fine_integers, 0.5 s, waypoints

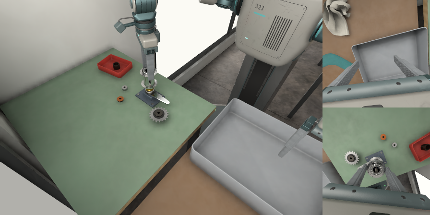R 566 -221 997, 0 0 -100, -42 -91 0, 67. L 542 365 1022, 0 0 -100, 0 -100 0, 128. Base. Camera 927 256 1459, -44 -49 -75, -74 67 -1
56629,-22112,99736,30645,-6830,8,6747,54174,36459,102178,31399,6,-31,12800,0,0,0

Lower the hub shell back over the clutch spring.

56666,-22108,98660,30653,-6837,25,5740,54151,36480,102176,31403,7,-14,12800,1,15,0
